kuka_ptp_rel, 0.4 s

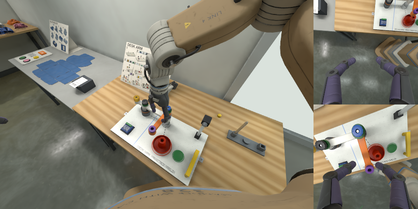R joints 123 0 -125 97 -51 28 -17, 380 -88 1025, 1 0 -100, -91 -41 -1, 47, tips 0 -32 146, 0 32 146. L joints 150 60 -118 114 -84 32 -166, 357 358 1189, 23 -19 -95, -64 -77 0, 50, tips 0 34 146, 0 -33 147. Torso joints 563. Base. Head -13 49. Camera 94 -15 1429, 64 -15 -75, -22 -98 0

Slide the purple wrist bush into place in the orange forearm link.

R: PTP_REL {A1 2.19, A2 -5.29, A3 -1.50, A4 1.70, A5 5.65, A6 0.85, A7 -19.57}
R: GRIP(48.1)
L: GRIP(49.9)
